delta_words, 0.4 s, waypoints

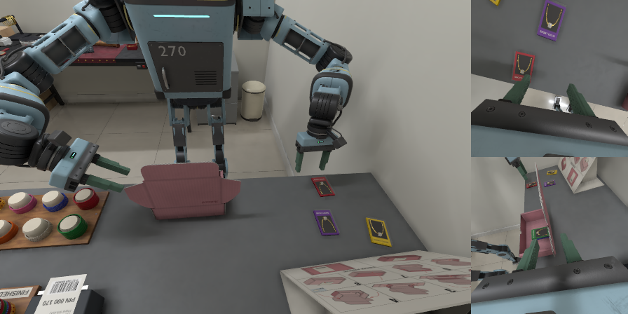R -266 409 337, 81 58 6, 9 -1 -100, 44. L 265 505 484, 3 98 -21, -99 0 -14, 73. Base. Camera 1374, 2 69 72, 100 -3 0

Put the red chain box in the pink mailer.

R right 0 L right 66 down 2 away 10 ccw 1 B500500500
